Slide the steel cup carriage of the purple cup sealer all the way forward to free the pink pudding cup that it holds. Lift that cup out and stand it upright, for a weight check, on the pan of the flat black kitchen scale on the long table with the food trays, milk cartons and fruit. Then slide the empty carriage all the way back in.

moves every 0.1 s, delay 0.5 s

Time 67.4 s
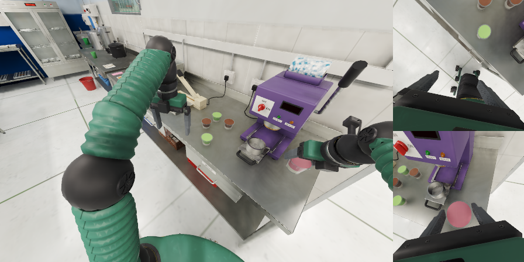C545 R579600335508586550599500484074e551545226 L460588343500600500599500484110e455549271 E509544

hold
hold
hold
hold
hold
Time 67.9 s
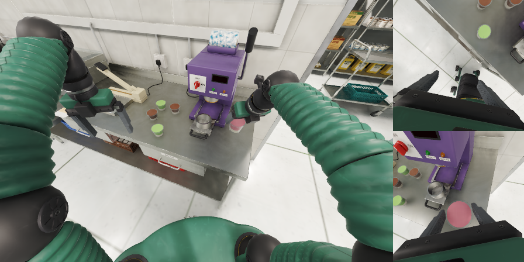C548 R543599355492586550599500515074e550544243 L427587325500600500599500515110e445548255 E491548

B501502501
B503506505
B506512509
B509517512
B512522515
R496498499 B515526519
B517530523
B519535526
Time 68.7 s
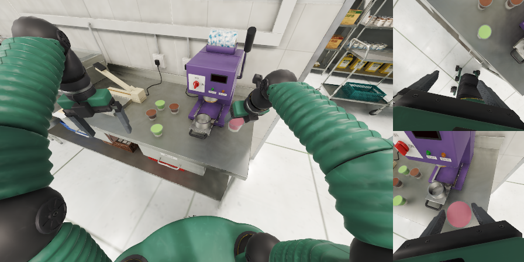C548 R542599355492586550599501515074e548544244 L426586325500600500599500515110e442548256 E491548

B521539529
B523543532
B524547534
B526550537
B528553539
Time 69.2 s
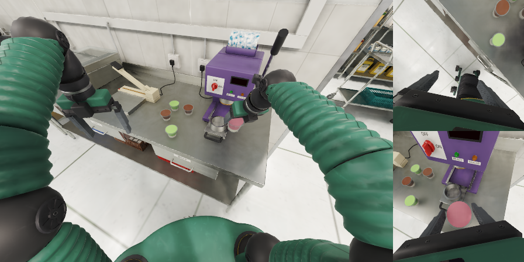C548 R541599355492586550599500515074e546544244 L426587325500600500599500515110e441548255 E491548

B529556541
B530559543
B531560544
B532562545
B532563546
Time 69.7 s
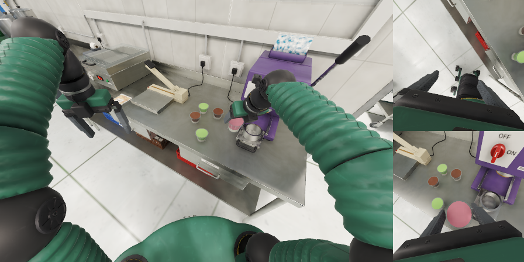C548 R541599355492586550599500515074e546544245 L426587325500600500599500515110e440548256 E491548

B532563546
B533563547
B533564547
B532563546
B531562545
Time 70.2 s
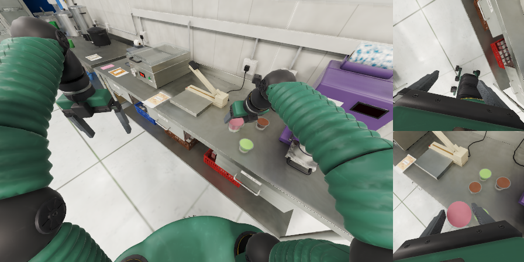C548 R542599355492587550599500515074e545544245 L426587325500600500599500515110e439548255 E491548

B531561544
B531559543
B529556542
B528554540
B527551537
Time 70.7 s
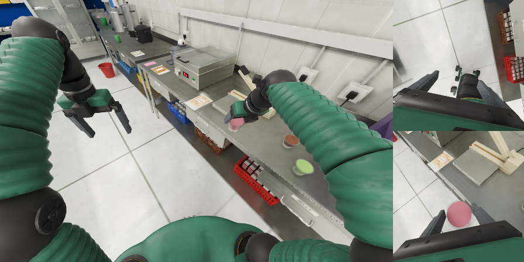C548 R542599355492587549599500515074e546544244 L426587325500600499599500515110e440548255 E491548

B525548535
B523544533
B521540530
B519536526
B517531523
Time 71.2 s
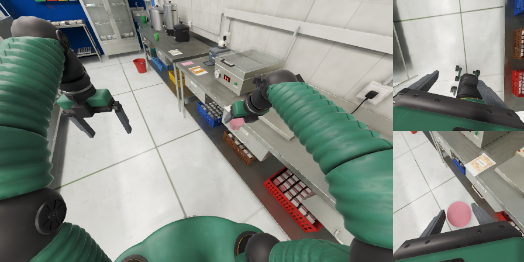C548 R542599355492587550599500515074e547544244 L427587325500600500599500515110e441548255 E491548

B515527520
B512522517
B509517513
B507512509
B504508505
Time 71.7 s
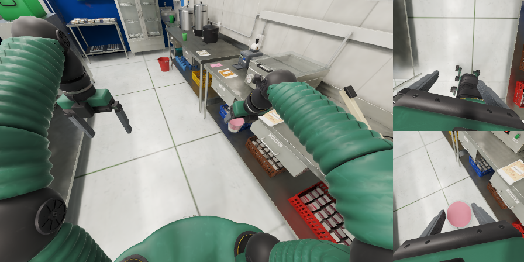C548 R542599355492587550599500515074e549544244 L427587325501600500599500515110e444548255 E491548

hold
B502500501
B506499501
B510500502
B513500502
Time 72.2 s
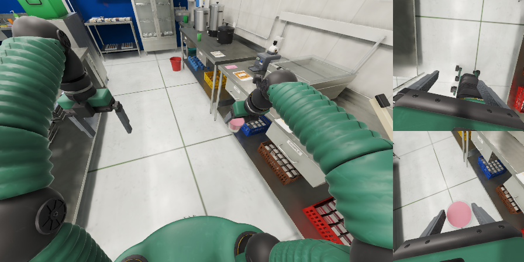C548 R543599355492586550599500515074e551544243 L427587325500600500599500515110e445548255 E491548

B516500503
B520500504
B524499504
B528499505
B531499506
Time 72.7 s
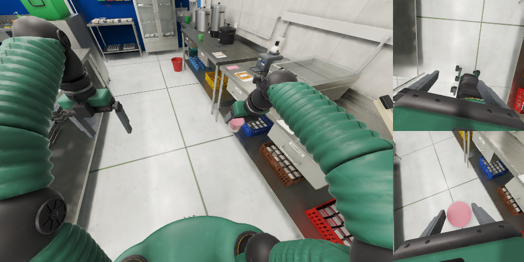C548 R542599355492586550599500515074e550544244 L426586325500600500599500515110e444548256 E491548

B534499506
B537500507
B540500507
B543499508
B546499509
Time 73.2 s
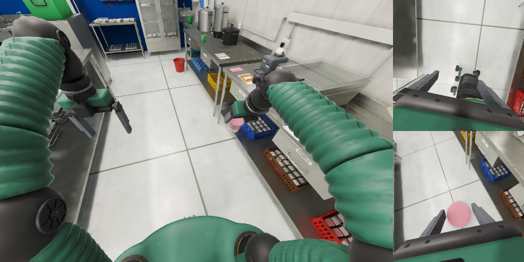C548 R542599355492586550599500515074e550544245 L426587325500600500599500515110e444548257 E491548

B549499509
B552499509
B555499510
B557499510
B559499511
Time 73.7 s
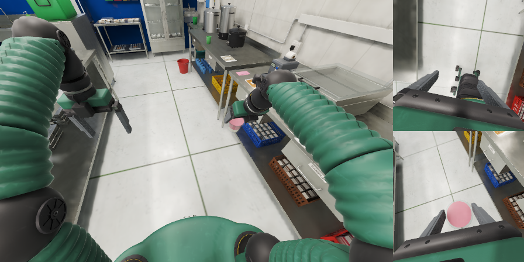C548 R542599355492586550599500515074e550544246 L426587325500600500599500515110e444548258 E491548

B561500512
B563500512
B565499511
B567499512
B568499513
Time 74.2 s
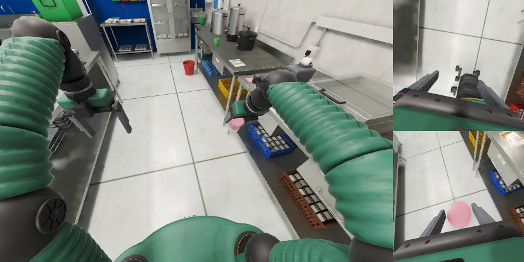C548 R542599355492586550599500515074e550544247 L426587325500600500599500515110e444548258 E491548

B570499513
B571499513
B572499513
B572499513
B573500513
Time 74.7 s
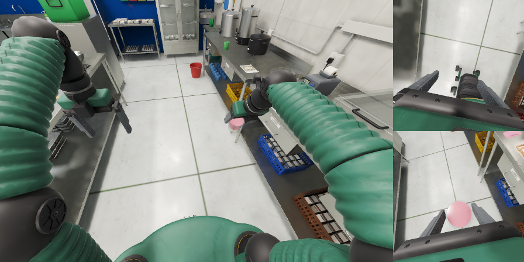C548 R542599355492586550599500515074e549544247 L426587325500600500599500515110e444548259 E491548

B574500514
B574499514
B574499513
B574499513
B573499514
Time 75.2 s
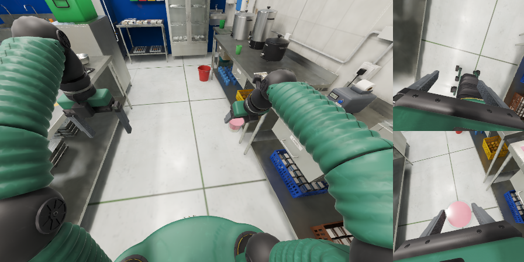C548 R542599355492586550599500515074e549544247 L426587325500600500599500515110e443548259 E491548

B573499514
B573499513
B572499513
B570500513
B569500513
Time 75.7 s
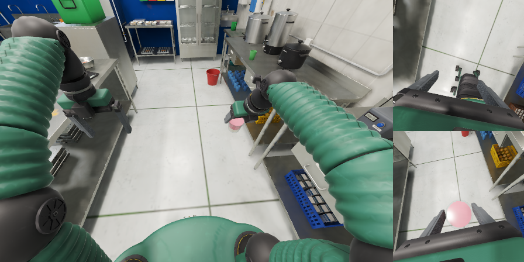C548 R542599355492586550599500515074e549544247 L426587325500600500599500515110e444548259 E491548

B568499512
B566499512
B565499512
B563499512
B561499511
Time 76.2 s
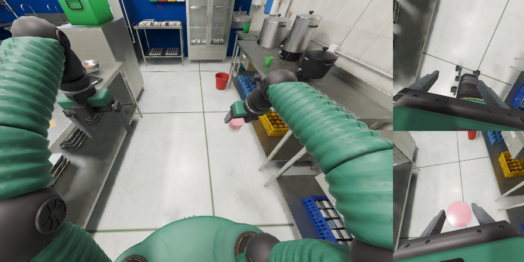C548 R542599355492587550599500515074e549544247 L426587325500600499599500515110e443548258 E491548

B558499511
B556499510
B554499510
B552500509
B549500509
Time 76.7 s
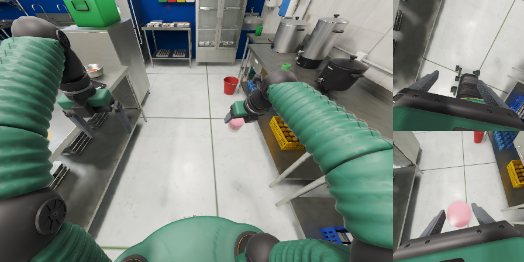C548 R542599355492587550599500515074e550544246 L426587325500600499599500515110e444548258 E491548

B546499509
B542499508
B539499507
B537499506
B534500506
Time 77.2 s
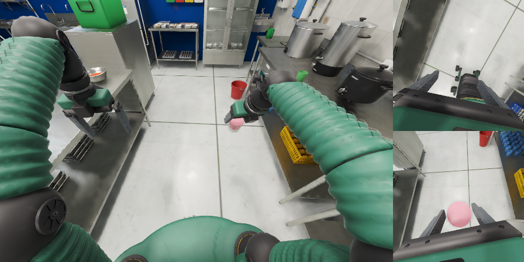C548 R542599355492586550599500515074e550544245 L426587325500600500599500515110e444548257 E491548

B530500506
B526500505
B523499504
B519499504
B516500503
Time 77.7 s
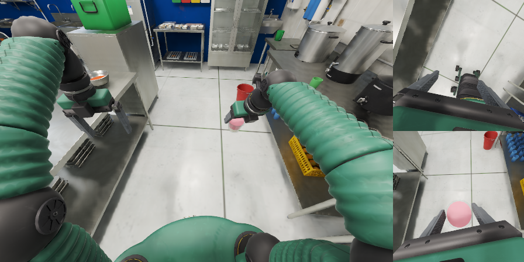C548 R542599355492586550599500515074e550544244 L426587325500600500599500515110e444548257 E491548

B512500502
B509500501
B505500501
B503500501
B504498505
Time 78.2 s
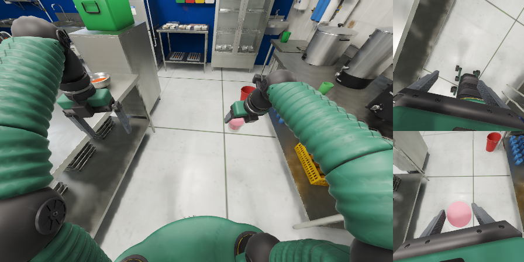C548 R542599355492587550599500515074e550544243 L426587325500600499599500515110e444548256 E491548

B510496511
B517494518
B524493525
B530491531
B536489537
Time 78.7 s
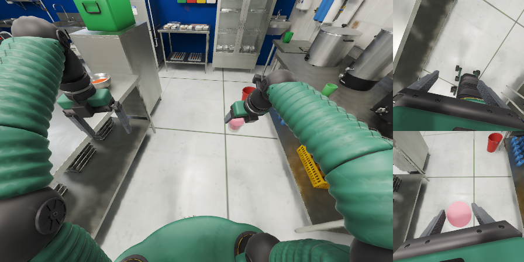C548 R542599355492586550599500515074e550544243 L427587325500600500599500515110e445548256 E491548

B541488543
B546487548
B551485553
B556484557
B559484561
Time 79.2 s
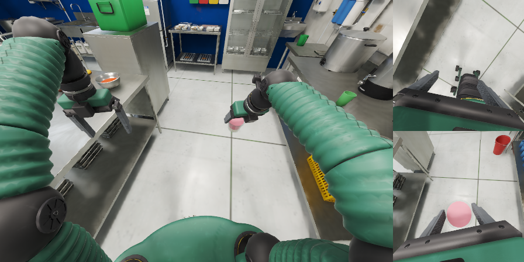C548 R542599355492586550599500515074e550544247 L426587325500600500599500515110e445548257 E491548

B562483564
B565482567
B567482569
B567482570
B567482570
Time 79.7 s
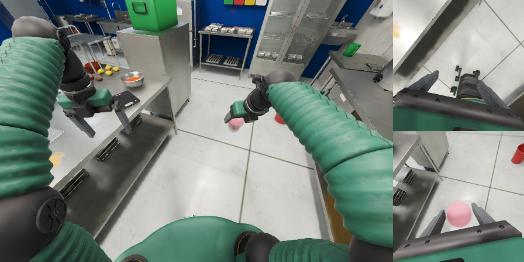C548 R542599355492586550599500515074e550544248 L426587325500600500599500515110e444548258 E491548

B568482570
B567482569
B565482567
B563483565
B560484562
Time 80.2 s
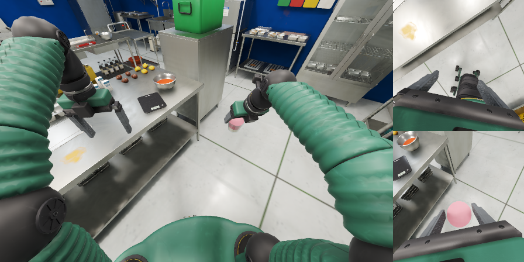C548 R542599355492587549599500515074e549544248 L426587325500600500599500515110e443548257 E491548

B557484558
B553485555
B548486550
B542488545
B537489539
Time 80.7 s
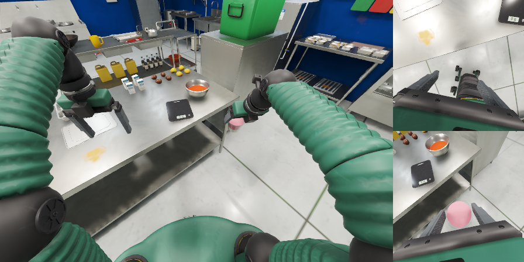C548 R542599355492587549599500515074e549544247 L426587325500600500599500515110e443548257 E491548

B532490533
B526492527
B519494520
B513496513
B507498507
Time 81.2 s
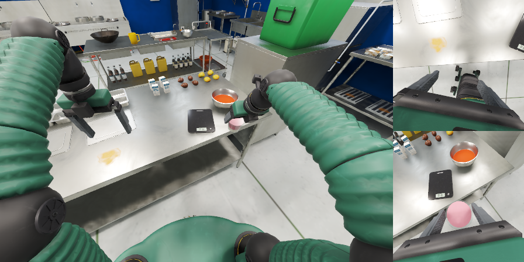C548 R542599355492587549599500515074e550544245 L426587325500600499599500515110e444548256 E491548

hold
hold
hold
hold
hold
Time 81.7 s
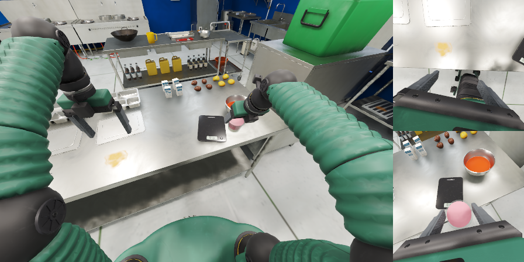C548 R542599355492587549599500515074e550544242 L426587325500600499599500515110e444548255 E491548

hold
hold
R496502508
R492507519
R488512531
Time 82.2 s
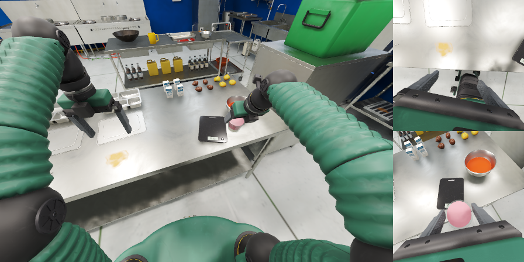C548 R542599355492586550599500515074e550544243 L426587325500600500599500515110e445548255 E491548

R485515538
R483517542
R483518542
R484520542
R484522540501500500500
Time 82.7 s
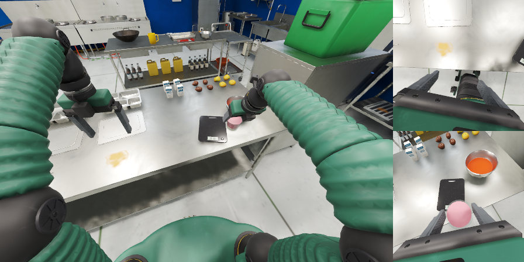C548 R540601361492587549599500515074e548544251 L426587325500600500599500515110e444548256 E491548

R486525536
R488526531
R491521523
R495515514
R498507506
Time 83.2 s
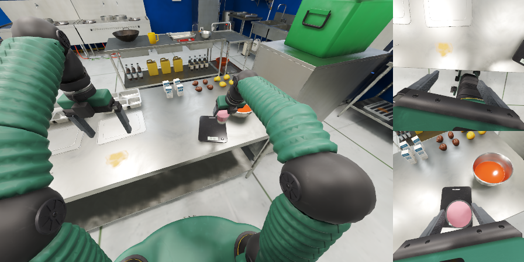C548 R531612383492587549599500515074e542549274 L426587325500600500599500515110e445548255 E491548

hold
hold
hold
R500506499
R499514499
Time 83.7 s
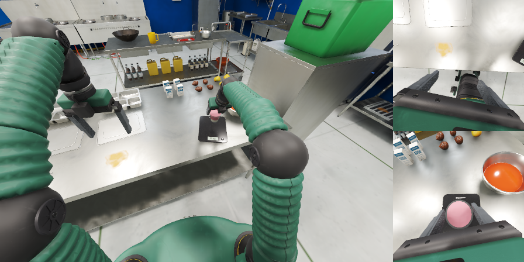C548 R526624396492587549599500515074e539555285 L427587325500600500599500515110e445548255 E491548

R498520500
R498520500
R499516499
R500510498
R501506498
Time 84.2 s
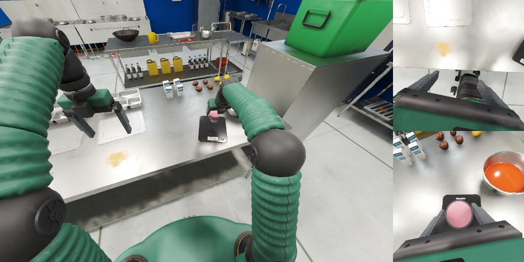C548 R526627397492587550599500515074e539555286 L427587325500600500599500515110e445548255 E491548

R501505499
hold
hold
hold
R500500499499500499522
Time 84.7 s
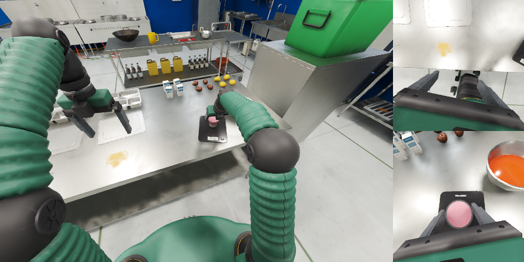C548 R525636397492587550599500515074e538556287 L427587325500600500599500515110e445548255 E491548

hold
R500500499500500500500
hold
R501492496
R502481490
